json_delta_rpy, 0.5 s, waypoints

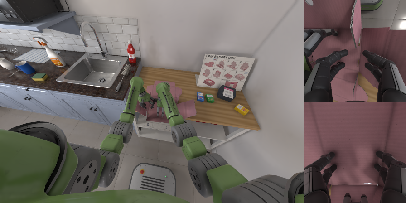R 574 24 817, 0 0 -100, -100 -6 0, 101, tips 19 -58 147, 18 59 146, -18 58 147, -18 -58 146. L 568 123 857, 2 -28 -96, -6 96 -28, 34, tips 18 25 146, 18 -25 146, -18 -35 147, -18 34 147. Base. Camera 105 14 1540, 60 10 -80, 17 -99 0

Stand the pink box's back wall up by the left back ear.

{"right": {"position": {"x": -5.9, "y": -2.5, "z": -12.0}, "rotation": {"roll": -0.5, "pitch": -0.1, "yaw": 0.0}, "grip": 0.79, "thumb": {"thumb_x": 0.0, "thumb_y": 0.2, "thumb_z": 0.0}, "index": {"index_x": 0.0, "index_y": -1.0, "index_z": 1.1}, "middle": {"middle_x": 0.0, "middle_y": -0.2, "middle_z": 0.4}, "ring": {"ring_x": 0.0, "ring_y": 6.9, "ring_z": 1.0}}, "left": {"position": {"x": 60.2, "y": 3.6, "z": 4.1}, "rotation": {"roll": 0.8, "pitch": -15.7, "yaw": -0.1}, "grip": 0.28, "thumb": {"thumb_x": 0.1, "thumb_y": 0.2, "thumb_z": -0.1}, "index": {"index_x": 0.0, "index_y": -0.4, "index_z": 0.1}, "middle": {"middle_x": 0.0, "middle_y": 7.6, "middle_z": 0.1}, "ring": {"ring_x": 0.0, "ring_y": -7.7, "ring_z": 0.0}}, "base": {"forward": -0.1, "left": 0.0, "turn_left": 0.0}}
